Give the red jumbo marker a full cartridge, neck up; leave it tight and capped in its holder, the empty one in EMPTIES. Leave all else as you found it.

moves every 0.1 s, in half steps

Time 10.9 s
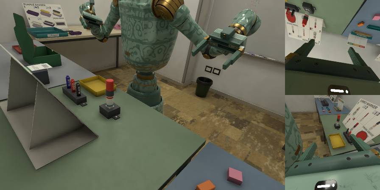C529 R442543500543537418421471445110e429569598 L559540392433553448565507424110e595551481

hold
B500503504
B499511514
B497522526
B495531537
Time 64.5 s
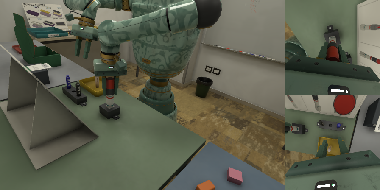C529 R439564441487594469407500538034e406510518 L477583397500600500405500469030e545504387

L502502502502614498500
L502502502500612498500
L502502502500612500500
L502502502502612500500
L502502502502604498500
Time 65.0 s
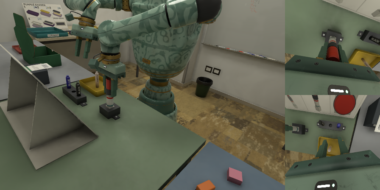C529 R439563441487594469407500538034e406510518 L477583397500600500431500572030e544500387

L502502502500568498500
hold
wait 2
L500498500500500500500
hold
hold
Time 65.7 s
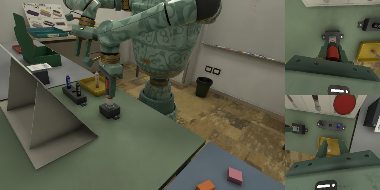C529 R439563441487594470407500538034e406510518 L477583397500600500447500585030e543499387

hold
L502500502500500500510
L502500502500500500509
hold
L500498500
L500498500500482500500
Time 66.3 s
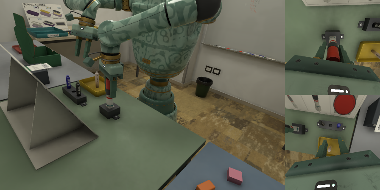C529 R439563441487594469407500538034e406510518 L477584397500600500447500585039e543499387

L500500502500440498500
L502502502500404498500
L500500502500390500500
L502498500500388500500
L502498502500388500500
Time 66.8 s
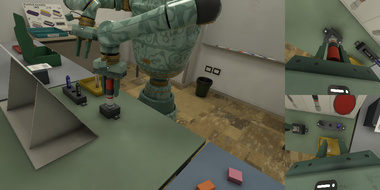C529 R439563441487594469407500538034e406510518 L478584397501600500405501532039e544502387

L500498500500388500500
L500500500498386500500
L500500500498386500500
L500498502500388500500
L500498502500388500500
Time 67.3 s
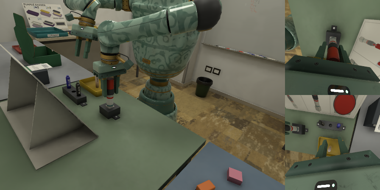C529 R439563441487594469407500538034e406510518 L478584397501600500431501428039e545506386

L500500500500388500500
L500500502500388500500
L500500500500388500500
L500498500498386500500
L500498502500386498500
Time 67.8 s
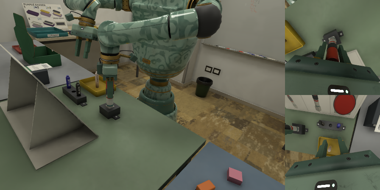C529 R439563441487594469407500538034e406510518 L477584397500600500526500403039e547510386

L500498502500388500500
L500500500500388500500
L502500500500386500500
L500500500500388498500
L500500502500388498500
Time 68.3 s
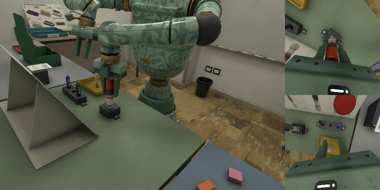C529 R439563441487594469407500538034e406510518 L478584397500600501596500472039e548516386

L500498502500388500500
L502498500498388500500
L500500500500388500500
L498500502500388500500
L500500502500388500500
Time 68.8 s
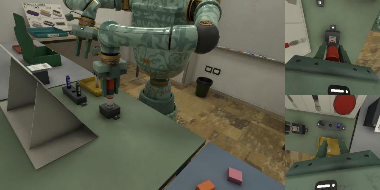C529 R439563441487594469407500538034e406510518 L478584397500600500580500560039e549522387

L502498502500388498500
L502498500500388500500
L500500500500404500500
L500500500500446500500
hold
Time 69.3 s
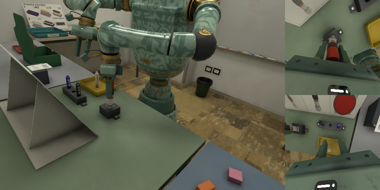C529 R439563441487594470407500538034e406510518 L478584397500600500498500600039e549528389

hold
L500498502500500500461
hold
hold
L502500500
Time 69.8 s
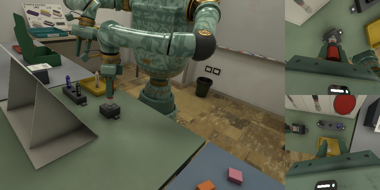C529 R439563441487594469407500538034e406510518 L477584397500600500497500600030e549528389

L502500500500518500500
L502500500500560500500
L500500500500598500500
L500500502500612500500
L502500502500614500500
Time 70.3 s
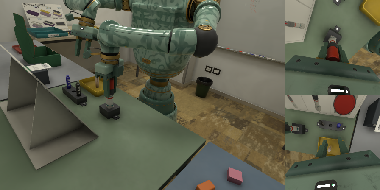C529 R439563441487594469407500538034e406510518 L477584397500600500554500584030e549524388

L502500502500614500500
L502500502500614500500
L502500502500614500500
L502500502500616500500
L502500502500616500500
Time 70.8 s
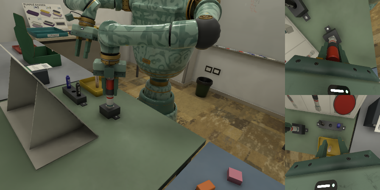C529 R439564441487594470407500538034e406510518 L477584397500600500600500496030e548517387

L502502502500614498500
L503502504500614498500
L503502504500616500500
L502502502502614500500
L502502502502614498500
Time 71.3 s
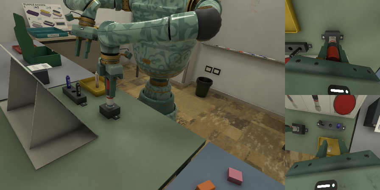C529 R439564441487594469407500538034e406510518 L477584397500600500556500417030e547511386

L502502502500614498500
L504502501500616500500
L504502501502616500500
L504502501502616500500
L502502502500614498500
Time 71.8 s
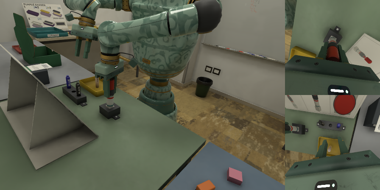C529 R439564441487594469407500538034e406510518 L477584397500600500447500415030e546506386

L503502504500614498500
L504502501500614498500
L504502501502616498500
L504502501502616498500
L504502501500614498500
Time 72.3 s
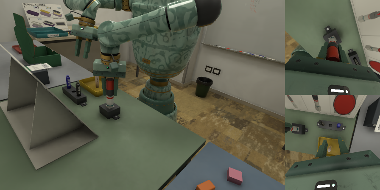C529 R439564441487594469407500538034e406510518 L477584397500600500400500504030e544502387

L504502501500614498500
L502502502500614498500
L502502502500614498500
L502502502500598498500
L504502501502556498500
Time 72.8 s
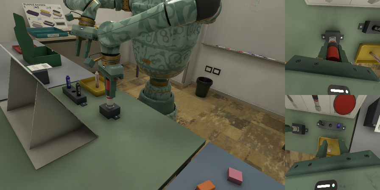C529 R439563441487594469407500538034e406510518 L477584397499600500449500586030e543499387

hold
hold
L500498500500500500500
hold
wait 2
L502500502500500500510
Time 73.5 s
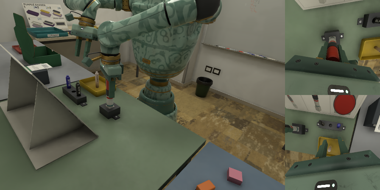C529 R439563441487594469407500538034e406510518 L477584397500600500456500590030e543499388

L502500502500500500509
hold
L500498500500470498500
L500500502500424498500
L500502502500394500500
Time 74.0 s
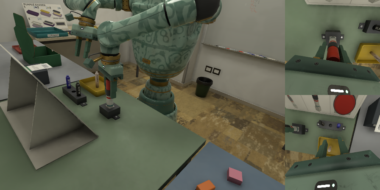C529 R439563441487594469407500538034e406510518 L477584397501600500435500576039e543499388

L502500502500386500500
L502498500500386500500
L500498502500386500500
L500500502500386498500
L500500500500386498500
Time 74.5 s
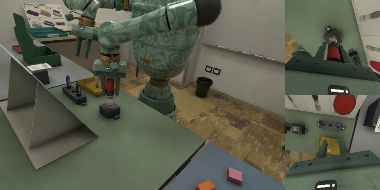C529 R439563441487594469407500538034e406510518 L478584397501600500401501483039e544503387

L500500500498384500500
L500498500498384500500
L500498500500386500500
L500500502500386500500
L500500500498386500500
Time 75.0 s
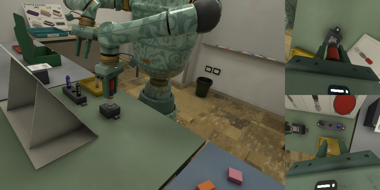C529 R439563441487594469407500538034e406510518 L477584397501600500465501406039e545507386

L502500502500386500500
L500498502500386500500
L500498502500386500500
L500498500500386500500
L502500500500386500500
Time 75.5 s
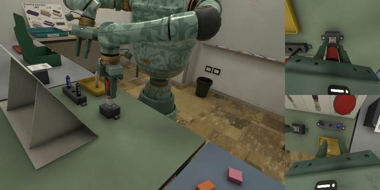C529 R439563441487594469407500538034e406510518 L478584397500600501555500417039e547512386

L500500500500386498500
L500500502500384498500
L500498502500386500500
L500498500498386500500
L500500500500386500500
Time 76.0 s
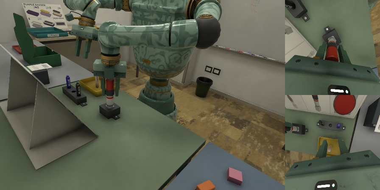C529 R439563441487594469407500538034e406510518 L478584397500600500599500516039e548518387

L500500502500386500500
L500498500500386500500
L500498500500386500500
L500500502500386500500
L500500502500386500500
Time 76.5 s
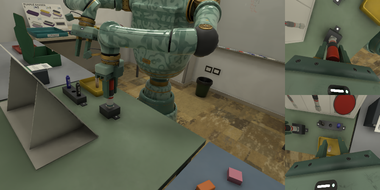C529 R439563441487594469407500538034e406510518 L478584397500600500535500594039e549525388

L500498502500414500500
L500498500500460500500
L500500500500490500500
L500500500500500500461
hold
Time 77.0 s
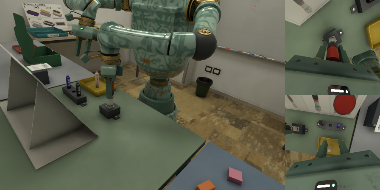C529 R439563441487594469407500538034e406510518 L477585397500600500497500600030e549527389

hold
hold
hold
L502498502500528500500
L502498502500574500500
L502500502500604500500
